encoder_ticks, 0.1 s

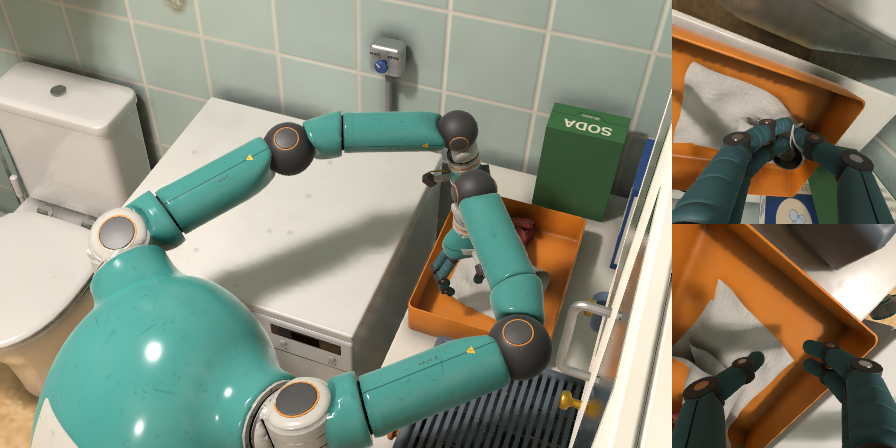R joints 117 58 -74 91 100 -94 -95, 546 -133 938, 1 1 -100, -90 43 0, 42, tips 0 -30 146, 12 29 146, -12 29 147. L joints 131 21 -94 37 -70 77 84, 681 -42 952, 21 -10 -97, 74 66 9, 0, tips 0 17 143, 12 1 146, -12 1 144. Torso joints 386. Base. Camera -292 -765 2181, 45 53 -72, 74 -67 -3
3377,2706,1210,3086,3182,982,972,42,0,-30,146,12,29,146,-12,29,147,3540,2289,975,2475,1249,2926,3005,0,0,17,143,12,1,146,-12,1,144,386,0,0,2048

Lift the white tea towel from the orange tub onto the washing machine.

3366,2690,1218,3067,3175,984,806,42,0,-30,146,12,29,147,-12,29,147,3534,2296,971,2481,1242,2905,3023,0,0,-8,130,12,22,132,-12,19,133,386,0,0,2048
